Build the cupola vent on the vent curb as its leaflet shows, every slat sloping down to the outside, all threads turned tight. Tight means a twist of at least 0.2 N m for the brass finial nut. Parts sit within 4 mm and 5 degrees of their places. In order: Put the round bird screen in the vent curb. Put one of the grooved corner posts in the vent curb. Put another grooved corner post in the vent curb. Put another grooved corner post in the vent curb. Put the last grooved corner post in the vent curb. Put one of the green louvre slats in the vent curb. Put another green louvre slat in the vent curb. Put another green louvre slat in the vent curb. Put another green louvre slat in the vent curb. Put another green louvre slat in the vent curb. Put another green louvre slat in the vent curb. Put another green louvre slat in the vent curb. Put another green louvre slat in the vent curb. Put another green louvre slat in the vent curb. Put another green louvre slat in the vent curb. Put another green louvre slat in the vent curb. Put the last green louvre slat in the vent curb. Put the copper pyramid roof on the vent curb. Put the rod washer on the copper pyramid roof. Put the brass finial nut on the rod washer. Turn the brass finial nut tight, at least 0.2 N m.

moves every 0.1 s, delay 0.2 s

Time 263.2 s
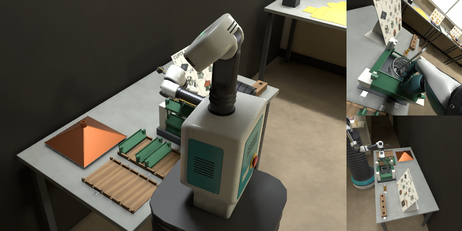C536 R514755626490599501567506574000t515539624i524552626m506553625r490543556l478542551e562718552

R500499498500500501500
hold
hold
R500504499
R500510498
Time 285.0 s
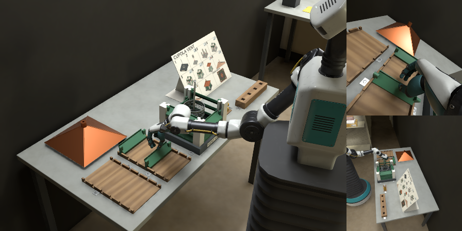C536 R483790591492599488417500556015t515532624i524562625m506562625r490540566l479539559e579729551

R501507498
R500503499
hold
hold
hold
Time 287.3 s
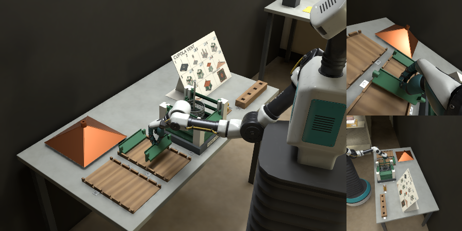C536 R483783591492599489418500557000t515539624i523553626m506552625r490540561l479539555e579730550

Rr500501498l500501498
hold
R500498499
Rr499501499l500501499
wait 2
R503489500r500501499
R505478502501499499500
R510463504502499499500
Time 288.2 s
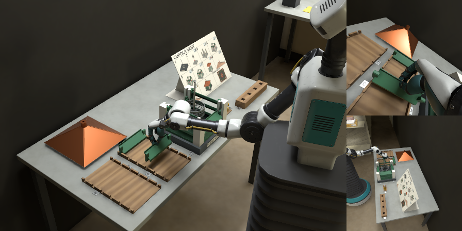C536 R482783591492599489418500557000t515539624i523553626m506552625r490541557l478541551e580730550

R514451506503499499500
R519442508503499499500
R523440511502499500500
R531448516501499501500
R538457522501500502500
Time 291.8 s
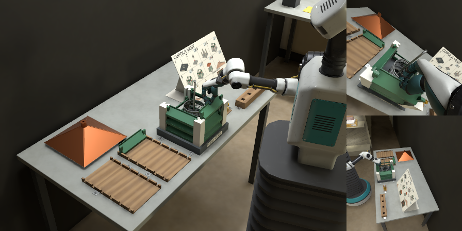C536 R543754629497600492419502559000t515539624i523553626m506552625r490542556l478541551e643717601

R500500499499500501500
hold
R499498499
hold
hold
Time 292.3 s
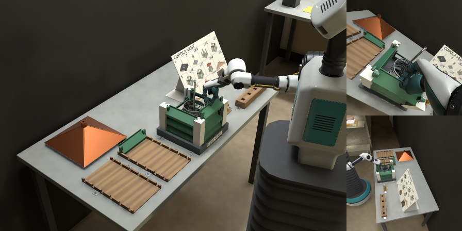C536 R544755630494599488419502558000t515539624i523552625m506552625r490543556l478541551e645714603

hold
hold
R499499499
hold
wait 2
R499504499
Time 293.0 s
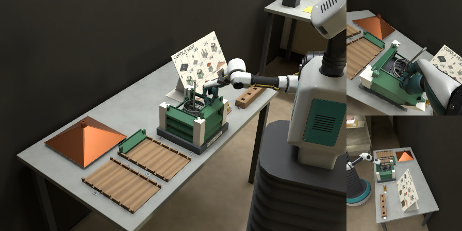C536 R544755630494599488419502559000t515539624i523552625m506552625r490543556l478541551e645714603

R498510499501501499500
R498516498
R498518498
R499514499
R500508499
R500503499
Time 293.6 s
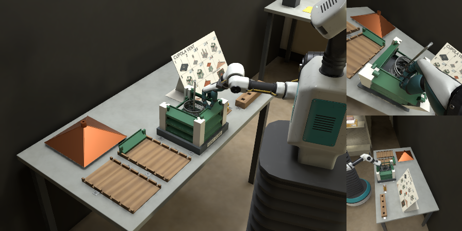C536 R543762630495599489419502559000t515539624i523552625m506552625r490543556l478541551e643721598

hold
R499499499
hold
hold
Rt501508497i500497499m499496498
R500498498t500503499i500499499m500499499
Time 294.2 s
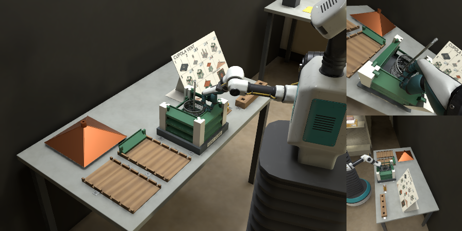C536 R543764630495599489419502559000t515539624i523552625m506552625r490543556l478541551e642722596

R501496498t500499500i500501500m500501500
R501492497t500497500i500503500m500503500
R498484492501502500500t500495500i500505500m500505500
R494479486503505500500t500493500i500508500m500508500r500498504l500500503
R487480477504511500500t500496500i500506500r500499503l500499503
R481483470505515500500m500504500r500498507l501498506
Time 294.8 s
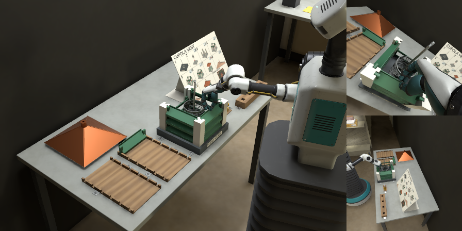C536 R543759627494599491421501562009t515534624i524558625m506558625r490542556l478541551e642723595

R480488469504516499500r500499504l500499504
R482493474503514499500l500500503
R488497483502510499500r500500502l500500502
Rr500500502
Rr500500502
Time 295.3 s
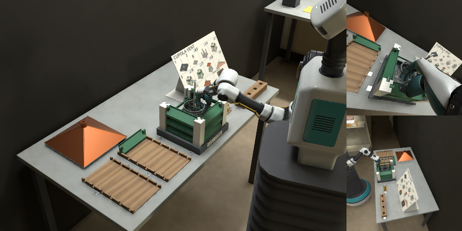C536 R534754615493600499438497579015t515532624i524561625m506562625r490540563l478540557e621739569

Rr500500502l500500501
Rr500500502
B500499501
Rl501499501 B502494508
B506486521
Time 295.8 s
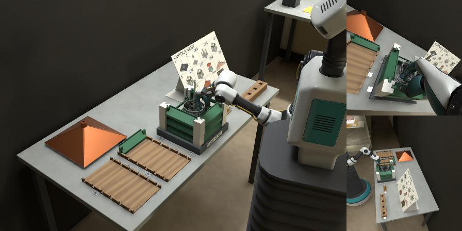C536 R534754615494600499439497579015t515532624i524561625m506562625r490540565l478540559e620740568

B510476536
B514467549
B518459559
B521454568
B522452573
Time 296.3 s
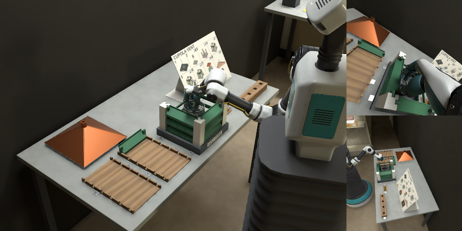C536 R520754616494600499430497571015t515532624i524561625m506562625r490540566l479539560e612740578

B523451575
B523451574
B521454569
B518458562
B515465552
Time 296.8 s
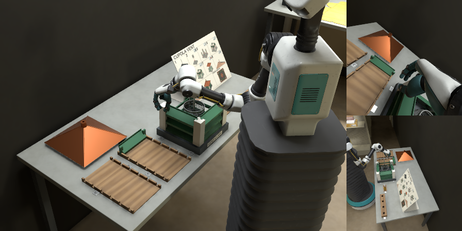C536 R483754615495600496412497548015t515532624i524561625m506562625r490540566l479539560e580740606

B512474539
B507483526
B503492512
hold
hold
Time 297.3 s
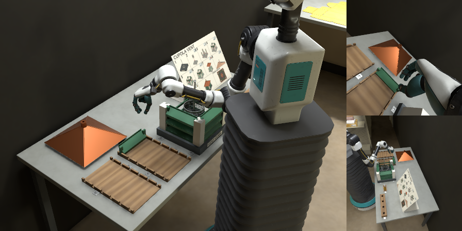C536 R467755611496600496407497536015t515532624i524561625m506562625r490540566l479539560e566740613

hold
hold
hold
hold
hold
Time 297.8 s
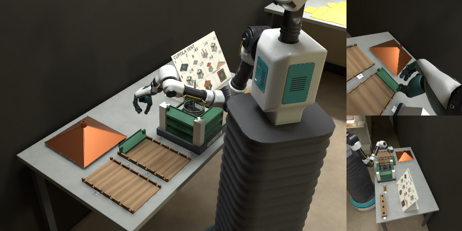C536 R468754611495600496407497536015t515532624i524561625m506562625r490540566l479539560e565740615

hold
R496506499502504499500
R489516500504508497500
R479530501506513494500
R472539502508517493500
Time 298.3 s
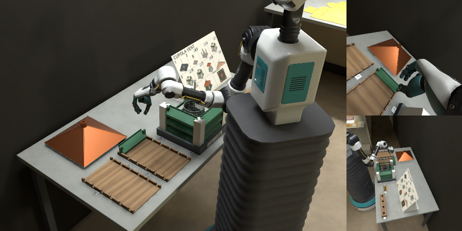C536 R466758611497600498409498541015t515532624i524561625m506562625r490540566l479539560e563740610

R471543503509516493500
R474542504510513494500
R480538505508510495500
R487534503506507497500
R494525502
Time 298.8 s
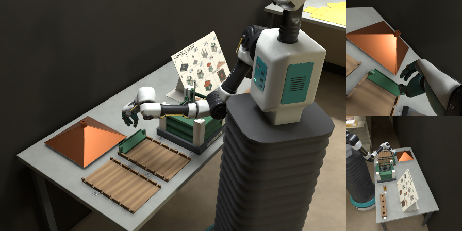C536 R453779614511599512422501562015t515532624i524561625m506562625r490540566l479539560e548736597

R499516500502501500500
R500507500
R501502499
R501500499
hold
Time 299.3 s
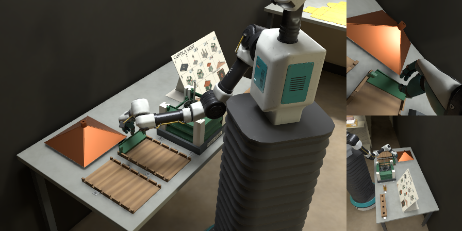C536 R451787615513598515424500565015t515532624i524561625m506562625r490540566l479539560e544734595

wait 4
R502498500
hold
hold
hold
R501502499
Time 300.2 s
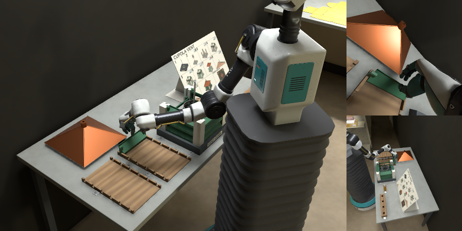C536 R451788615513598515424500565015t515532624i524561625m506562625r490540566l479539560e545735595

R501507499
R501511499
R500512499499500501500
R501511500
R501508500
hold
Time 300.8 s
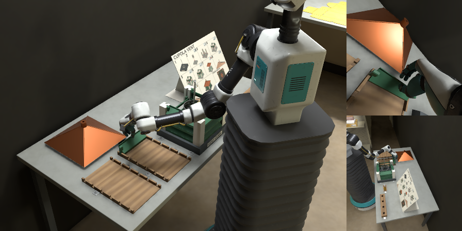C536 R451793615512598514424500565015t515532624i524561625m506562625r490540566l479539560e544734595

hold
R501498499
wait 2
Rt500504500i500495500m500495500
hold
Rt500504500i500495500
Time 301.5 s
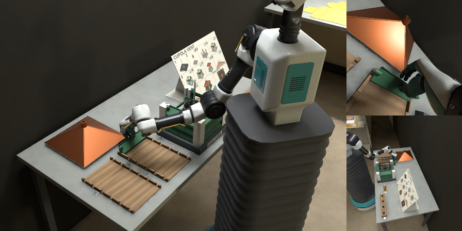C536 R451795615512598514424500565014t515532624i524561625m506561625r490540566l479539560e544734595

Rt500504500i500495500m500495500
Rt500504500i500495500m500495500
Rt500504500i500495500m500495500
Rt500501500i500497500m500499500
Rt501504499i499498499m500498499r500500499l500500499
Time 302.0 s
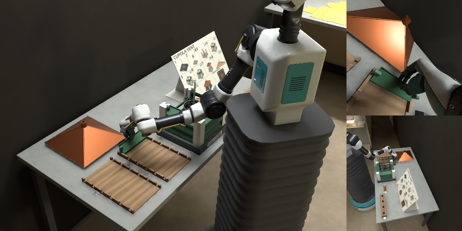C536 R451795615512598514424500565001t515538624i524553626m506554626r490540566l479539560e544734595

Rt501509497i499496498m500497498r500500497l500500498
Rt501512496i498495498m499495497l501500497
R501496499t501511496i499495498r500500497
R501492499t501511496i499494498m499494497r500500497l501501497
R501485499r500500497
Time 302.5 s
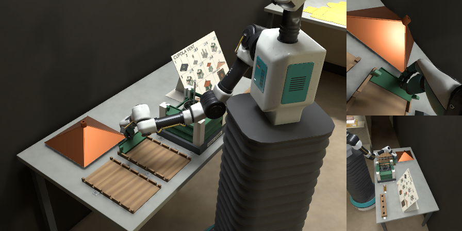C536 R451795615512598514424500565000t515539624i524552626m506553625r490540564l479539558e544734595

R501478500r500500497l500500498
R501475500r500500497l500500498
R501477499
R501483499m500495498r500501497l500501498
hold
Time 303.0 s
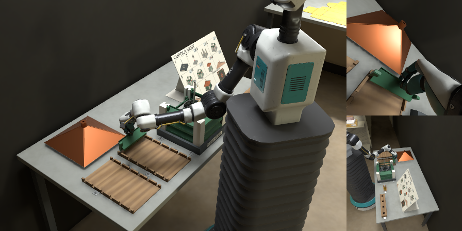C536 R451787615512598514424500565000t515539624i524552626m506553625r491540560l479539554e545735596

hold
Rr499501499l500501499
hold
R501497499
R502494500499495499500r500501499l500501499
R504491501497489498500
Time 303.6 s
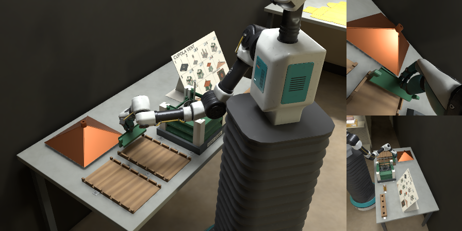C536 R451784615512598514424500565000t515539624i524552626m506553625r490541557l478541552e545735596

R507487503494481497500
R509483504493473496500
R511480504493468496500
R513478502494465497500
R514478501496464497500
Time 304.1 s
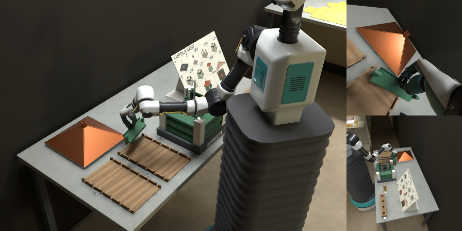C536 R454778616513599510408508538000t515539624i524552626m506553625r490542556l478542551e549736603

R514478501498464498500
R514479500499464498500
R515479500499464498500
R515480500500463498500
R515479501500463498500
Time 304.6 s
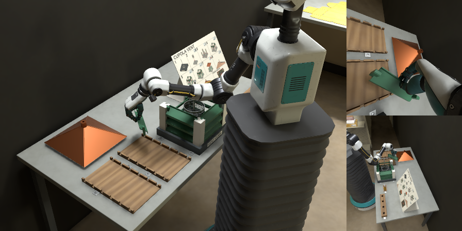C536 R461767617509599514406513469000t515539624i524552626m506553625r490542556l478542551e556733627

R515480501500463498500
R515480502500464498500
R515480503500464498500
R515479504499464499500
R514479504498464500500
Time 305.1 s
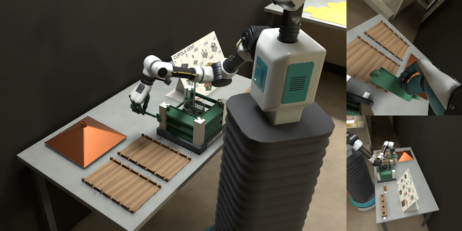C536 R469758618501598519445516418000t515539624i524552626m506553625r490542556l478542551e555722645

R514480505498464500500
R515481506497464501500
R516482508496463502500
R517484510495464503500
R517485510494465504500
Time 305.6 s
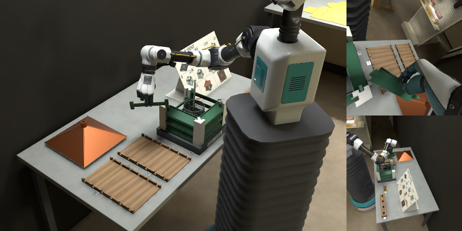C536 R476748621488599511507512401000t515539624i524552626m506553625r490542556l478542551e553709657

R517486510493466505500
R515488510492469505500
R512491508493476503500t502511496i498494497r500501500
R508493505495484502500
R504495502498492501500
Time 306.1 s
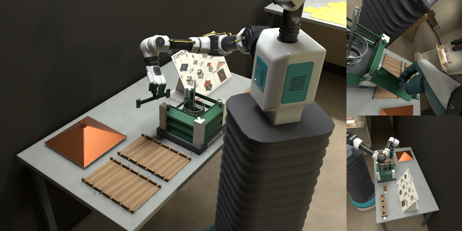C536 R483742625479597489558504419000t515539624i524552625m506553625r490542556l478542551e553698665

hold
hold
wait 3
R500499499
hold
hold
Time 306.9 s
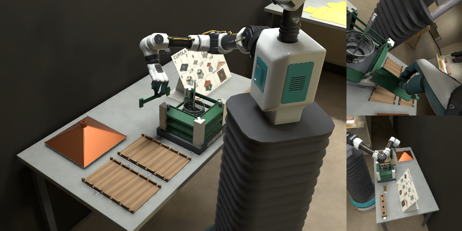C536 R484742626479597486564503423000t515539624i524552625m506553625r490543556l478542551e553697665

hold
B499499501
B495496503
B489493505
B483489508
B477485511
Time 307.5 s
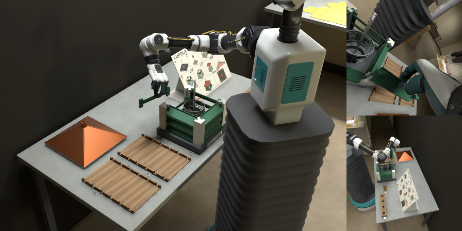C536 R484742626479597486564503424000t515539624i524552625m506553625r490543556l478542551e553697667

B473482513
B468479515
B466477516
B463475518
B462474519
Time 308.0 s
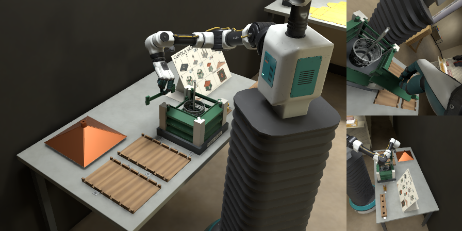C536 R492742633480597485567503426000t515539624i524552625m506553625r490543556l478542551e558697675

B462474519
B463474518
B465476517
B466478516
B470481514
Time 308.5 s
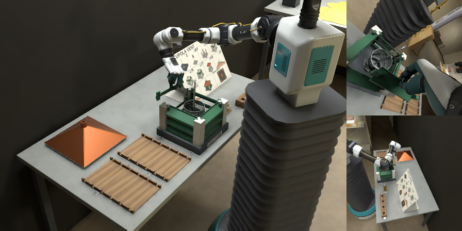C536 R503742644481597484572503431000t515539624i524552625m506553625r490543556l478542551e566698690

B475483512
B480486510
B485490508
B491494505
hold
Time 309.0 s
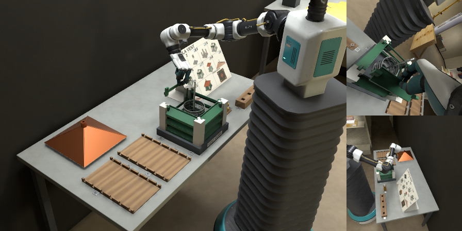C536 R511742653481597483576503435000t515539624i524552625m506553625r490543556l478542551e572698703

hold
R499499498
R499502501
R500506505
R500511506500501500500
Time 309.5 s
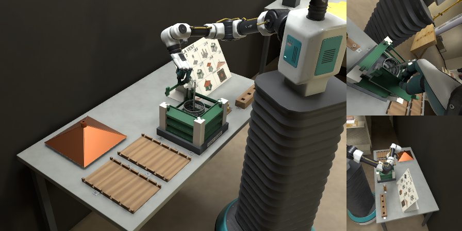C536 R511742653482597483576503435000t515539624i524552625m506553625r490543556l478542551e572698704

R500515504
R500513501
R501509499
R501504499
hold
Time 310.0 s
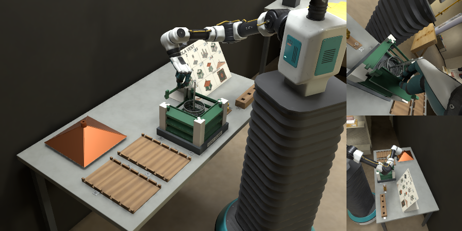C536 R511748655482597483576503435000t515539624i524552625m506553625r490543556l478542551e573701702

R500499499
hold
hold
R501498499t501511496i498495498m500494497
hold
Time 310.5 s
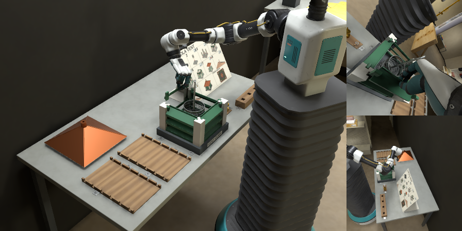C536 R511750655482597483576503435000t515539624i524552625m506553625r490543556l478542551e573702702

R501499499500500501500
R501500499498499502500
R502503500498499503500
R502506500
R502506500
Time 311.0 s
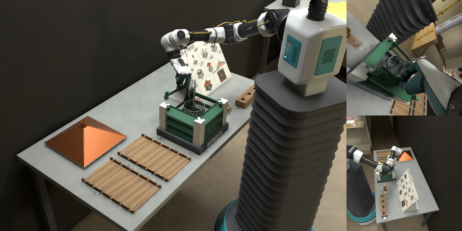C536 R511750655480596481576503435000t515539624i523552625m507552625r490543556l478542551e574701703

R503504501
R502503502501500499500
R501502500502500498500
R499503498503500498500
R499504496503500498500
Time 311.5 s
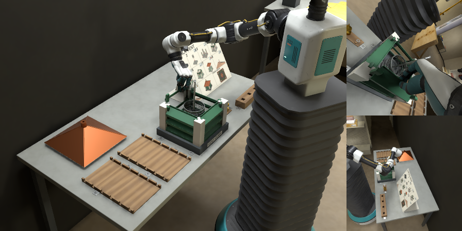C536 R511753656480596482576504435000t515539624i523552625m507553625r490543556l478542551e574702702

R498505496503500498500
R498505497502500498500t501508498i499495499m499494497
R498505498t501506499m499496498r500500501l500499501
Rr500499502l501499502
R499505499500500499500t501507498i499493497m499494497
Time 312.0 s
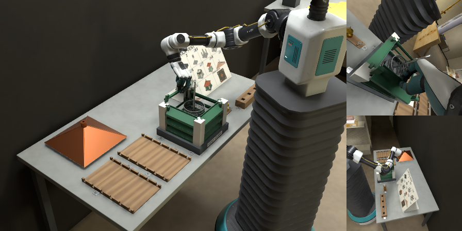C536 R511754655483597486576504436000t515540624i524554626m507554626r490543556l478542551e573707698

hold
Rt502508497i498491497m499492496
Rt502509497i498491497m499491496r499501499l500501499
R499502499
R499499499
